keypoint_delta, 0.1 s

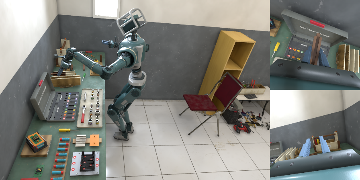R -268 855 2185, -96 -20 -17, -17 0 99, 31. L -499 828 1366, -48 87 -12, -24 0 97, 23. Base. Camera 1143, 6 56 83, 99 -11 0

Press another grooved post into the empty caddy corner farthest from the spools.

R500500500 L500500500506500478495499523 B514465500
